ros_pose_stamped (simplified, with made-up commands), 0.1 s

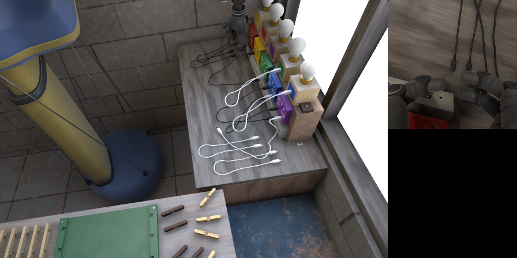R 830 -58 843, 0 0 -100, 1 100 0, 20, tips 0 -22 159, 15 21 160, -15 20 160. Camera 296 -1047 1683, 14 57 -81, 93 -36 -10
pose: {position: {x: 0.8305, y: -0.0580, z: 0.8426}, orientation: {x: -0.005, y: -1.000, z: 0.001, w: 0.000}}
gripper: {position: 0.0201}
thumb: {thumb_x: 0.0000, thumb_y: -0.0220, thumb_z: 0.1590}
index: {index_x: 0.0152, index_y: 0.0209, index_z: 0.1601}
middle: {middle_x: -0.0152, middle_y: 0.0204, middle_z: 0.1600}

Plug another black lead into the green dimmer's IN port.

pose: {position: {x: 0.8291, y: -0.0573, z: 0.8402}, orientation: {x: -0.005, y: -1.000, z: 0.001, w: 0.000}}
gripper: {position: 0.0199}
thumb: {thumb_x: 0.0000, thumb_y: -0.0223, thumb_z: 0.1595}
index: {index_x: 0.0152, index_y: 0.0207, index_z: 0.1601}
middle: {middle_x: -0.0152, middle_y: 0.0207, middle_z: 0.1598}
